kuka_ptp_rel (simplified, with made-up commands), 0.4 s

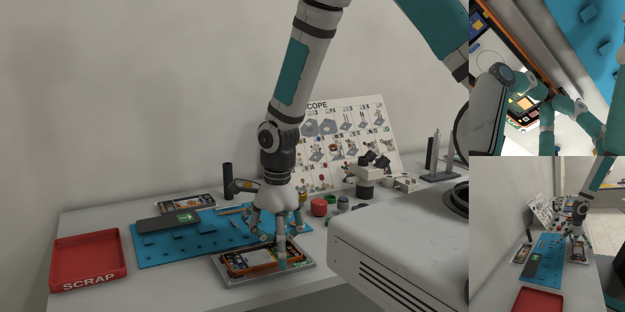R joints -12 33 125 -2 20 112, 481 87 36, 6 0 -100, -14 -99 -1, 10, tips 0 -12 133, 105 -35 135, 8 11 133, -8 11 133, -106 -34 135. Torso joints 663. Base. Camera -198 530 501, 85 -43 -31, -46 -88 -4

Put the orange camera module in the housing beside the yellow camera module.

PTP_REL {A1 2.40, A2 0.30, A3 2.40, A4 -1.58, A5 -3.13, A6 -0.90}
GRIP(6.7)
